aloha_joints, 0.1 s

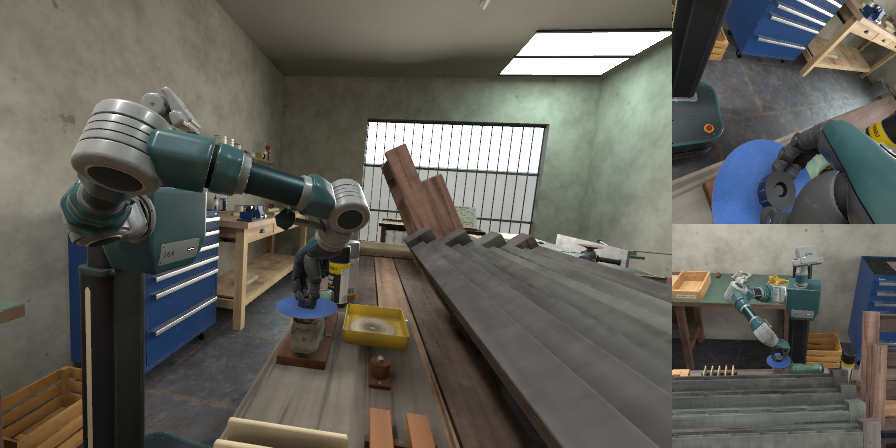R joints 117 30 -123 79 -26 84 78, 511 -81 136, 0 0 -100, -70 72 0, 34, tips 16 22 124, 24 70 126, 7 71 125, -11 43 56, -22 41 51. Torso joints 573. Base. Camera 712 -644 354, -26 96 -11, 96 27 7
[2.049, 0.531, -2.152, 1.371, -0.456, 1.462, 1.359, 0.35, 0.016, 0.022, 0.124, 0.024, 0.070, 0.126, 0.007, 0.071, 0.125, -0.011, 0.043, 0.056, -0.022, 0.041, 0.051, 0.573, 0.000, 0.000, 0.000]

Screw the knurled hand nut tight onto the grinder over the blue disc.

[1.986, 0.420, -2.090, 1.248, -0.545, 1.721, 1.037, 0.39, 0.016, 0.021, 0.124, 0.024, 0.072, 0.126, 0.007, 0.073, 0.125, -0.011, 0.043, 0.056, -0.021, 0.041, 0.052, 0.573, 0.000, 0.000, 0.000]
